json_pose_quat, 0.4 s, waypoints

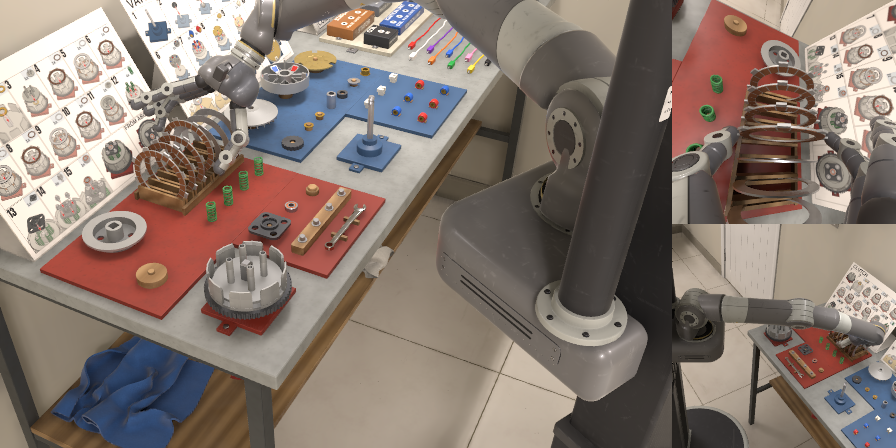R 778 205 92, -4 71 -71, 81 44 39, 116, tips 0 -73 176, 30 114 166, 0 66 178, -30 110 169. Base. Camera -388 689 862, 65 -45 -61, -57 -82 1
{"arm": {"position": [0.778, 0.205, 0.092], "rotation": [0.192, -0.412, -0.827, -0.332], "gripper": 0.116, "thumb": [0.000, -0.073, 0.176], "index": [0.030, 0.114, 0.166], "middle": [0.000, 0.066, 0.178], "ring": [-0.030, 0.110, 0.169]}, "base": [0.000, 0.000, 0.000]}

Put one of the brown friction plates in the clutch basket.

{"arm": {"position": [0.763, 0.209, 0.162], "rotation": [0.169, -0.420, -0.837, -0.308], "gripper": 0.101, "thumb": [0.000, -0.060, 0.177], "index": [0.030, 0.101, 0.174], "middle": [0.000, 0.045, 0.178], "ring": [-0.030, 0.103, 0.172]}}
